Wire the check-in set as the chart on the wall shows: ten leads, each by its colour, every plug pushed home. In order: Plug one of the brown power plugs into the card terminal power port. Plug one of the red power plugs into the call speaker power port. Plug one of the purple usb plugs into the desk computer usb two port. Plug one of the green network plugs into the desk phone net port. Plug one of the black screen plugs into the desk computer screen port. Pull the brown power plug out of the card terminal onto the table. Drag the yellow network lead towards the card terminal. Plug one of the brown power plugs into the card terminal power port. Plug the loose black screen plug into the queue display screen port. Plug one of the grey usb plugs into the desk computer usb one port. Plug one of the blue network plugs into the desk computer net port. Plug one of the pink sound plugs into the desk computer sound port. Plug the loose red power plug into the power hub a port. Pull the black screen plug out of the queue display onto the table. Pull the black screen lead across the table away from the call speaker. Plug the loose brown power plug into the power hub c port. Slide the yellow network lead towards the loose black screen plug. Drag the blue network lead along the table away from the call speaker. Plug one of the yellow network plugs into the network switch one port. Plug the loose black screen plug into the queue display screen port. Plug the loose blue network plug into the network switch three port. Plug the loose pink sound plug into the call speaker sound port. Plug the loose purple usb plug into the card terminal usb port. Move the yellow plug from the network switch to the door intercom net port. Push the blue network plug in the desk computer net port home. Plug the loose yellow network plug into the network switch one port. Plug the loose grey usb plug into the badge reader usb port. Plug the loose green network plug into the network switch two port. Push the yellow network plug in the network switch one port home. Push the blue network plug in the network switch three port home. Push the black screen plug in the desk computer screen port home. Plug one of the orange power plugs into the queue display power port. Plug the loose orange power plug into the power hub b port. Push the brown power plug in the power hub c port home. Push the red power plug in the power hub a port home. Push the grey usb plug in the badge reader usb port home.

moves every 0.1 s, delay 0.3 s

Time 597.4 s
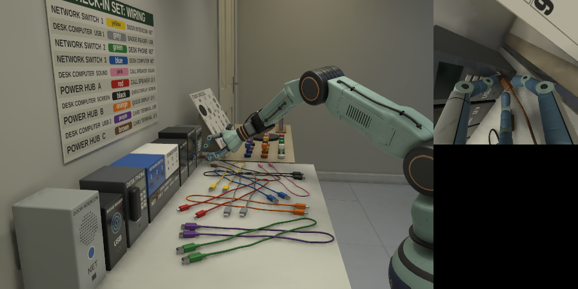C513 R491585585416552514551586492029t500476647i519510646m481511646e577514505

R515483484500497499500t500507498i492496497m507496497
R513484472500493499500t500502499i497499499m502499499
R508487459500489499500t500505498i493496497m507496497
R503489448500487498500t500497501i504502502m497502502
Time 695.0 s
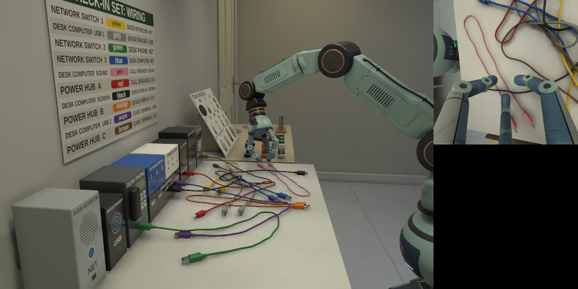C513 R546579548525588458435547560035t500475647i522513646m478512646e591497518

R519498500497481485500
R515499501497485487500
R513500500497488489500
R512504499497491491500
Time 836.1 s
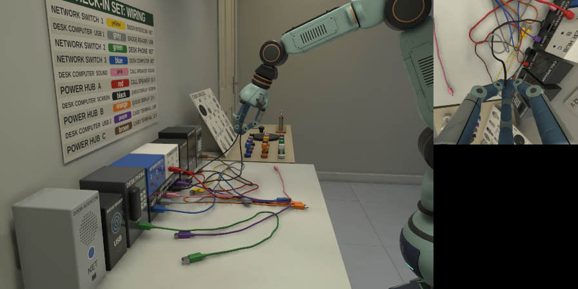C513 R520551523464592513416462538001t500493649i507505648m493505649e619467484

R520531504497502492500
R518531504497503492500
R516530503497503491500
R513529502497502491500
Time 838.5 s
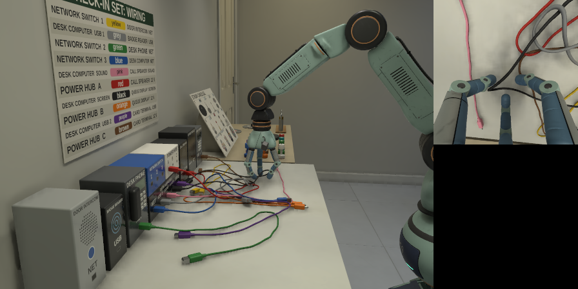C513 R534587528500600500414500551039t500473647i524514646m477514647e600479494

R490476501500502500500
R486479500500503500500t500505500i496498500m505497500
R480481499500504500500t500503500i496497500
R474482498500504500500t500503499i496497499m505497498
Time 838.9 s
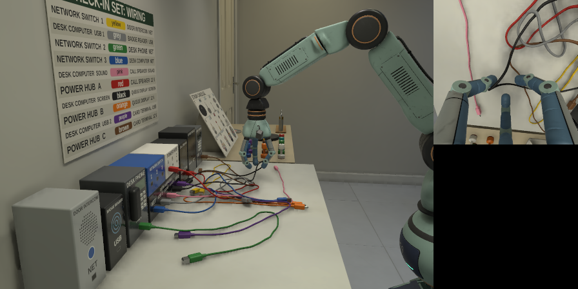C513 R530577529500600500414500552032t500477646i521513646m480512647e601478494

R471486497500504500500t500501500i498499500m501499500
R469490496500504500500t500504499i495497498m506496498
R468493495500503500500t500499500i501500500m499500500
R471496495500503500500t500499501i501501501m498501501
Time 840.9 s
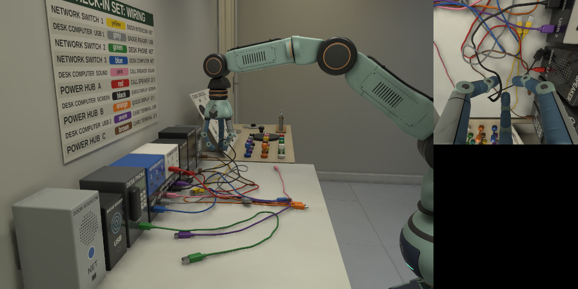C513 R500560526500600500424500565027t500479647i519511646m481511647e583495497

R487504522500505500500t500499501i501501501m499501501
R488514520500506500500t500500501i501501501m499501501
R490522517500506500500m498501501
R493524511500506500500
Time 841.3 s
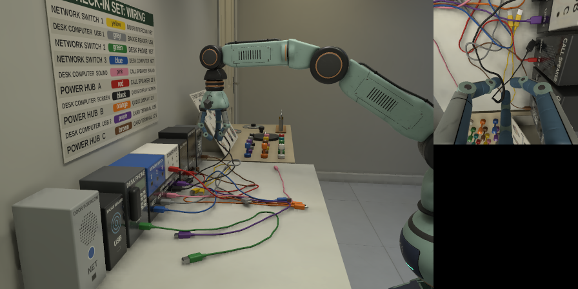C513 R496557534500600500430500572019t500482646i515509646m485509646e577504502

R495524507500506500500
R498521504501506500500
R499519503501505500500
R499515501500505501500
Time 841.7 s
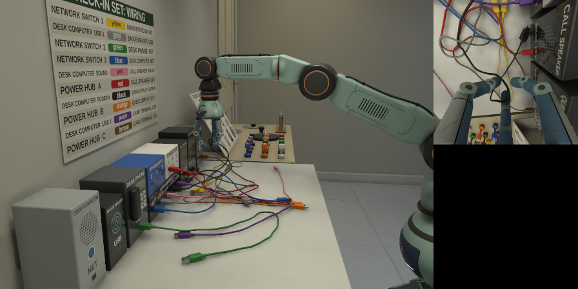C513 R493568539500600500437500578021t500482647i516510646m484509647e573513505

R499513500500506500500
R500506500
R500502500
hold
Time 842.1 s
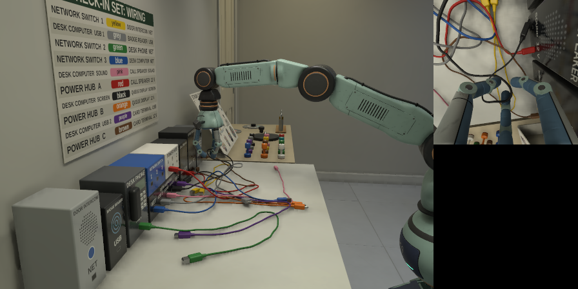C513 R493574539500600500443500582021t500482647i516510646m484509647e573513506

hold
R499506497500503500500t500501499i499499500m501499500
R499512494500506500500
R500516493500508500500
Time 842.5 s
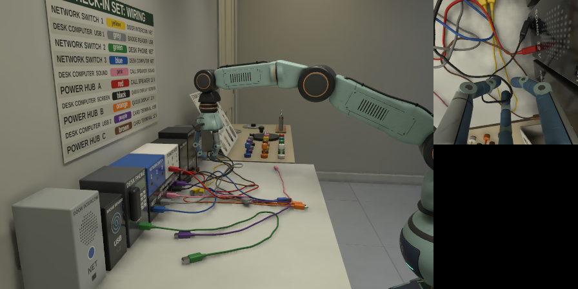C513 R493574539500600500443500582021t500482647i516510646m484509647e573513505

R500518495500509501500
R500519496500509501500
R499517497500508500500
R499513499500505500500
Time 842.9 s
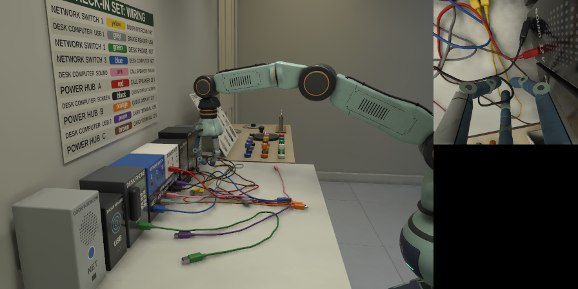C513 R492582537500600500455500589019t500483646i515509647m485508647e573512504

R500510500
R501506500
R500504500t500500501
hold
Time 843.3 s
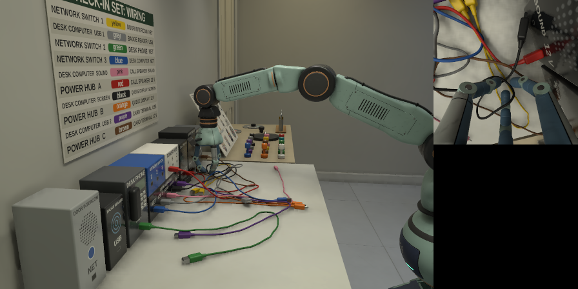C513 R492587536500600500460500592019t500483646i515509647m485508646e572513504

hold
Rt500505500i496497500m504498500
Rt500506500
R500500499t500506500i496497500m504498500
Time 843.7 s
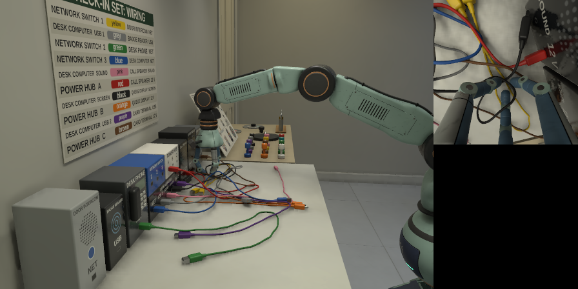C513 R492588536500600500460500592018t500483647i515509647m485508647e572513504

Rt500506500i495497500m504497500
Rt500506500i495497500m504497500
Rt500507499i494497499m505497500
Rt500508499i493496499m505498500
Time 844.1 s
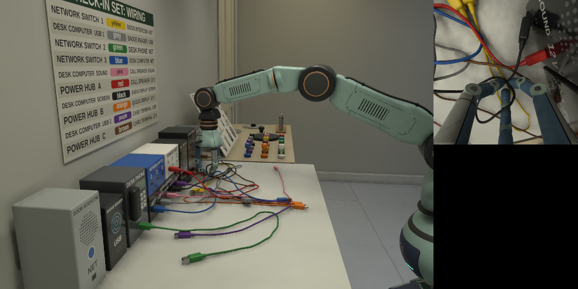C513 R492588536500600500460500592009t500489647i511507647m489506647e572513504

Rt500508499i493495499m505497500
Ri497497498m506497499
Rt500504497m507496498
Rt500510495i490493494m507495495
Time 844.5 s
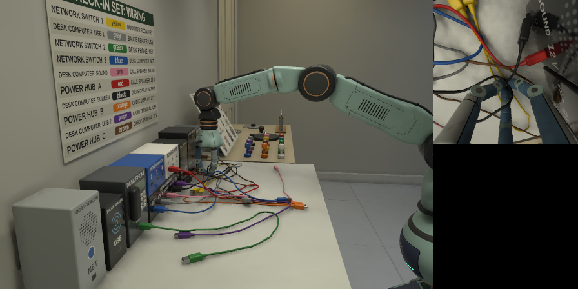C513 R492588536500600500460500592002t500493649i509507649m493504648e572513504

Rt500513493i485489492m511492492
Rt500516492i481487489m514491490
hold
R501501499
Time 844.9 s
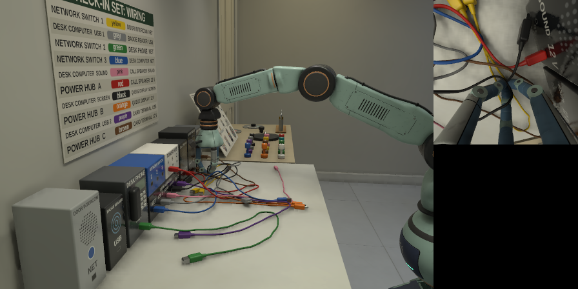C513 R492588536500600500460500592000t500494648i507506648m496504647e572513504

hold
hold
hold
R500499500
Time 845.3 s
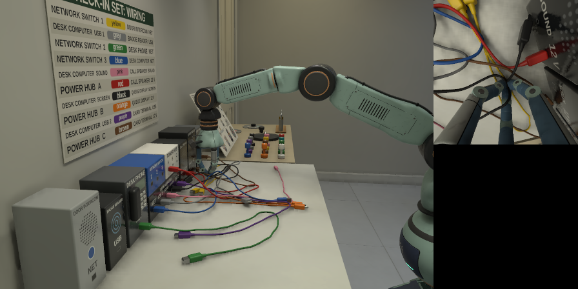C513 R493588536500600500460500592000t500495649i507506648m496504647e573512504

R500494499
R500487499
R501481498
R501477498
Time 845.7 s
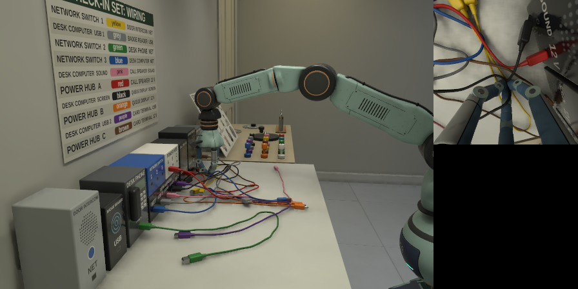C513 R493587536500600500460500592000t500495649i507506648m496504647e573512504

R502473496
R502469496
R502466496
R503467497
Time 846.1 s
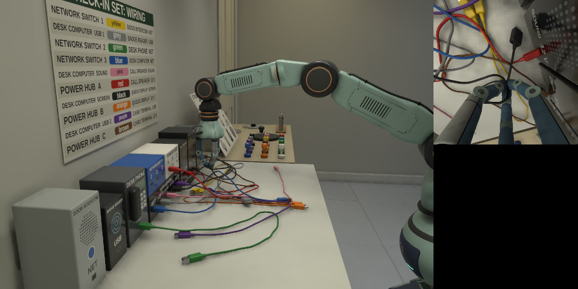C513 R493577534499600500460500592000t500495649i507506648m496504647e574509503

R504467497
R506468499
R507471501
R509476504
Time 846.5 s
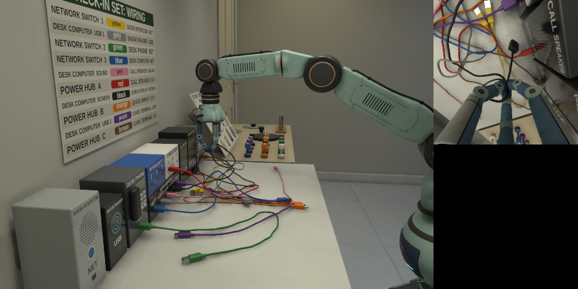C513 R494563533499600500460499592000t500495649i507506648m496504647e576506502

R510483506
R510490508
R506495506
hold
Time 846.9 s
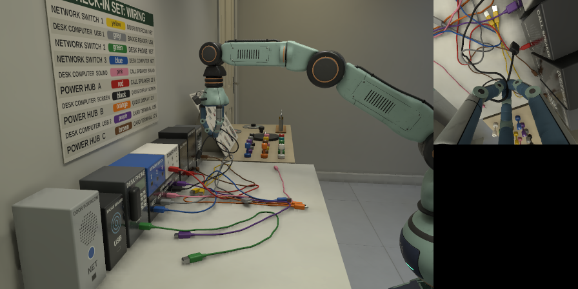C513 R498552534499600500460499592000t500495649i507506648m496504647e578502502

R500500500
hold
hold
hold
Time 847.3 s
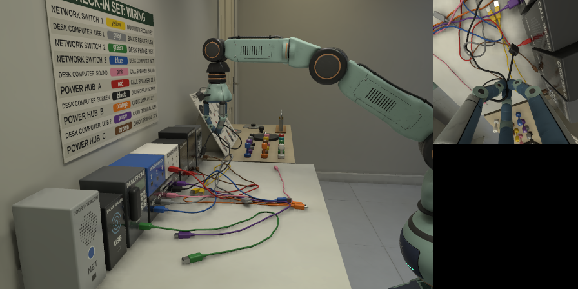C513 R500551536500600500460500592000t500495649i507506648m496504647e579501503

hold
hold
hold
hold
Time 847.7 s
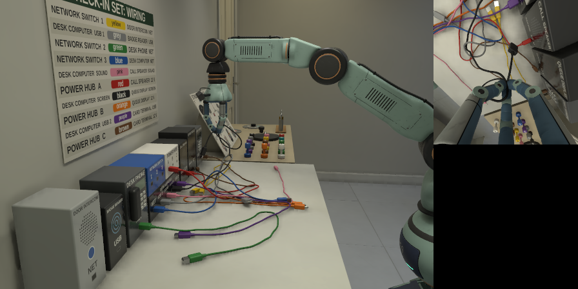C513 R500551536500600500460500592000t500495649i507506648m496504647e579501502

R501500501500501500500
R508500505500507500500
R515500509500513500500
R523502513500516500500
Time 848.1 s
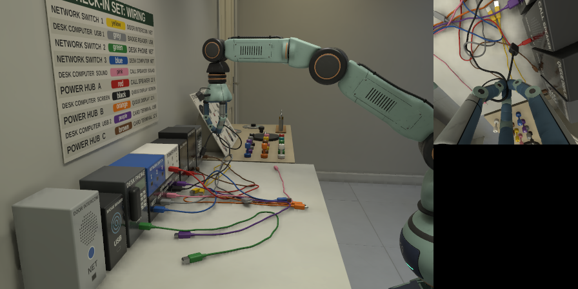C513 R500551536500600500461500592000t500495649i507506648m496504647e580501503

R529505515500516500500
R534510515500516500500
R536514515500516500500
R537519513500516499500
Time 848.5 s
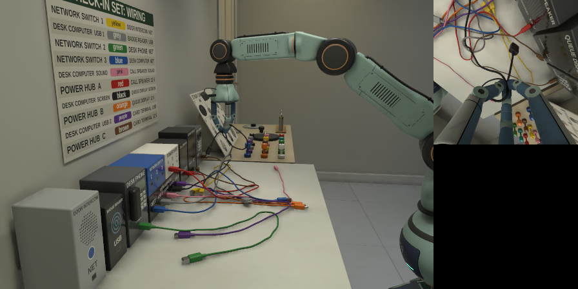C513 R509552541499600500482500598000t500495649i507505648m496504647e588492502

R537523510500516499500
R534526506500516500500
R532527503500516500500
R527526500500516499500
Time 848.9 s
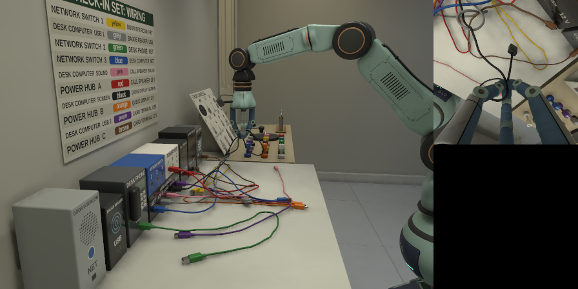C513 R525560547500600500506500600000t500495649i507505648m496504647e598482501

R523524499501515499500
R518523497501509500500
R515520496500503500500
R515520497
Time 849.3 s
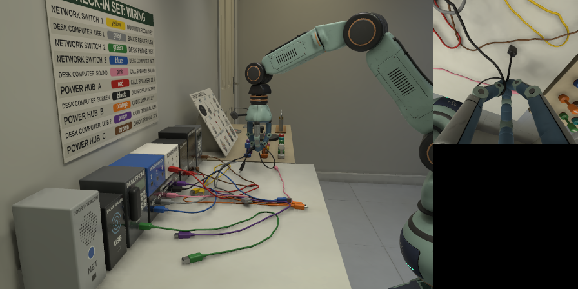C513 R537572547500600500529500596000t500495649i507505648m496504647e603478499

R515519497
R515518497
R514516497
R513514498
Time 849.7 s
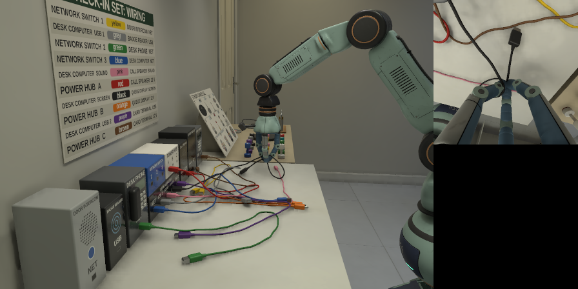C513 R545582545500600500532500595000t500495649i507505648m496504647e605477499

R512512498
R510509498
R508507498i484490490m513490491
R504503499498500501500t500502497i495496495m502497496
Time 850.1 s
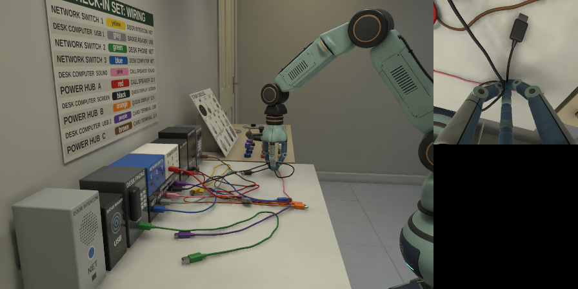C513 R549587545500600500532500595000t500495649i506505648m496505647e606476499

R501499499496500501500t500478500i516508499m481509500
R500497500496500501500t500464499i530517498m468517499
R500498500496500502500t500467498i532518499m469517500
R500498499495500502500t500479498i521512499
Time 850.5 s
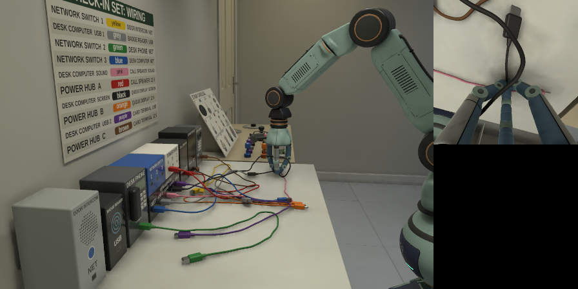C513 R552589544499600497532503595004t500490648i509506647m492505646e606476499

R500498499495500501500t500492499
R500498500496500501500
R499497499496500502500
R499497499495500502500
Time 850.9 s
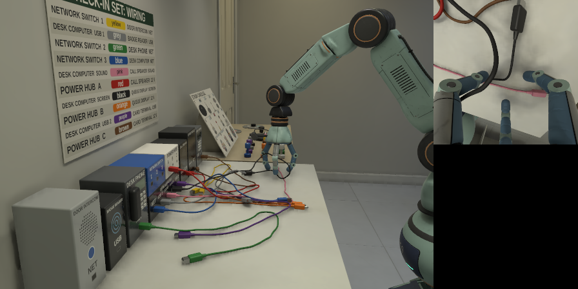C513 R552588543497600491532510594073t500456647i538523646m463522646e606477500

R500498499495500502500
R500498500495500501500
R500498500495500501500
R500498499496500502500
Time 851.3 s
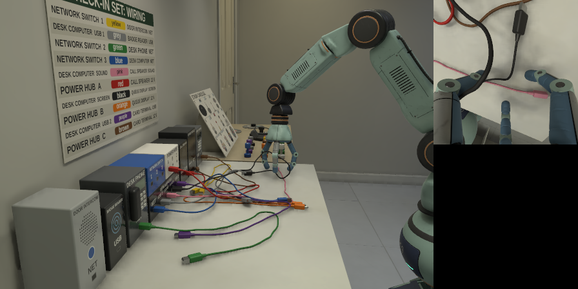C513 R551587543494599484531517593074t500455647i539523646m461522646e607477502

R500498499496500502500
R500497499
R499496500
R499493498
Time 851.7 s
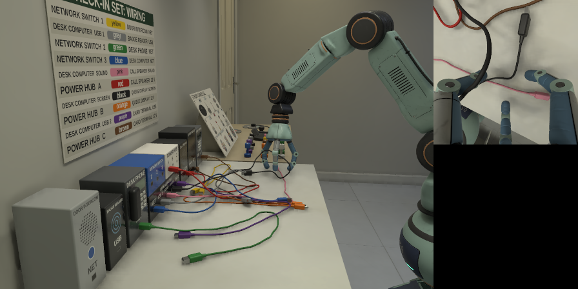C513 R551586542492597478531524592074t500455647i539523646m461522646e607477503

R499491497
R499488497
R499485498
R500482498
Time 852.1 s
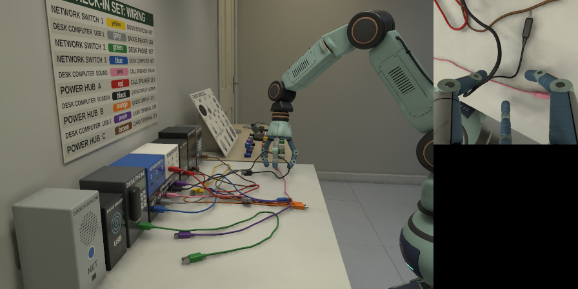C513 R551583542491597477531525592074t500455647i539523646m461522646e607477502

R500479498
R499475499
R499473499
R500475500
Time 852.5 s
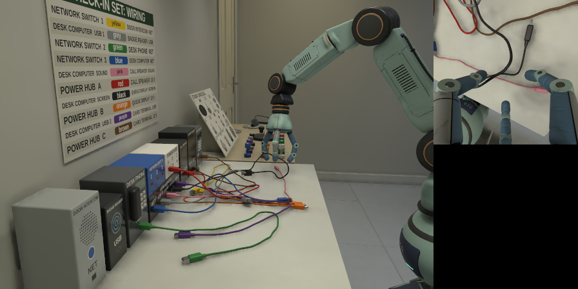C513 R551575541491597477531525592074t500455647i539523646m461522646e610474500

R500478500
R500482500
R500487500
R500494500
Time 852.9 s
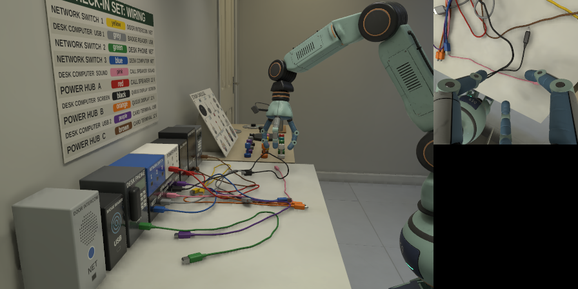C513 R551564540491597477531524592074t500455647i539523646m461522646e613472497

hold
R500500500
hold
R499499499500498500500t500506500i495497500m505497500
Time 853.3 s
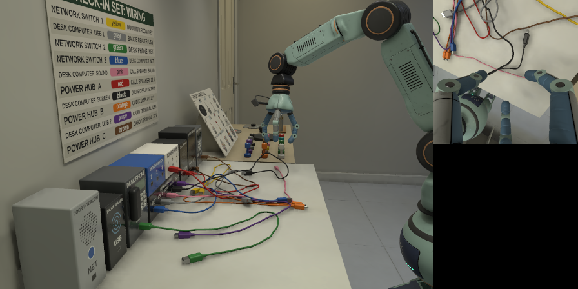C513 R551561540492597477531525592074t500455647i539523646m461522646e614472496

R493496496501492500500t500512500i490494500m510494500
R487493493503485501500t500512500i490494500m510494500
R481492489503482501500t500512500i490494500m510494500
R476491486503481501500t500511500i490494500m510494500
R470492482503481502500t500506500i492495500m504498500
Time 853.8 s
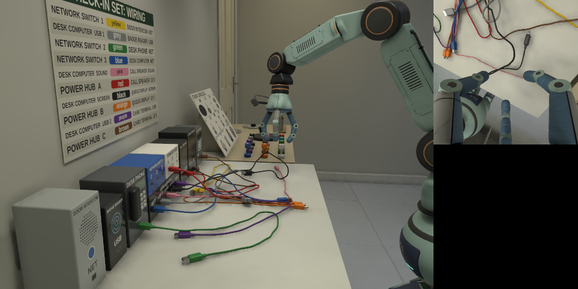C513 R549559539493597478523523595059t500463647i533520646m468519646e613472496

R467493479503481502500t500504500i496497500m504498500
R465494478503482502500t500502499m502499499
R464496477503482502500t500507497i494497497m508495497
R465498477503481502500t500503499i497499499m503499499
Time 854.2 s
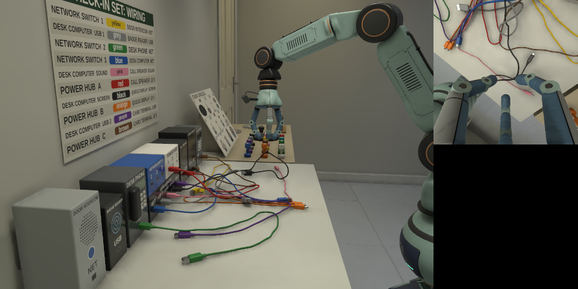C513 R537556533497598481494519598037t500475647i523513646m477513646e607475495

R465499477503481502500t500506498i492496497m507496497
R465501477503482502500t500496502i502501502m498502502
R464503476503481502500
R465505476503481502500m496502502
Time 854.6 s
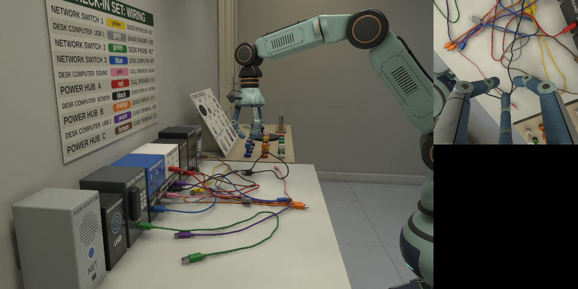C513 R520554521500599487463513592025t500480645i518511645m482510644e598480494

R465507477503482502500
R467509478503482502500
R470510480503481502500
R474511483503481502500
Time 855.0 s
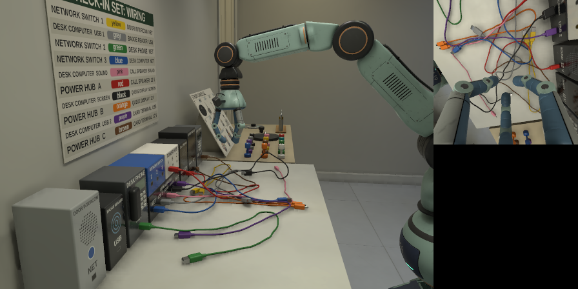C513 R506555512501600491441508580031t500476647i520512647m480512646e587489492

R479512486503482502500
R483511489503481502500
R488509492503483502500
R493505496502490501500
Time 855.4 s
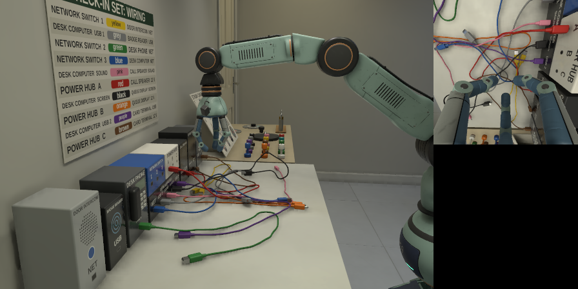C513 R493561504501600497418502558032t500476647i521512647m479512646e577499489

R498502498
R500501500500499500500
R500500500
hold
